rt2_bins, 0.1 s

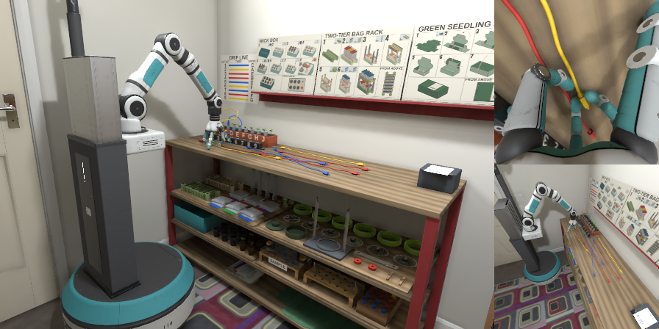R 580 33 781, 0 1 -100, -24 97 1, 23, tips 0 -19 133, 113 -37 129, 13 16 134, -12 15 133, -110 -36 131. Base. Camera -622 -1312 1173, 71 65 -27, 68 -74 2

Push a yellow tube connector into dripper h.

0 128 127 128 135 130 128 242 128 129 128 128 128 128 128 128 127 128 128 128 128 128 128 128 128 128
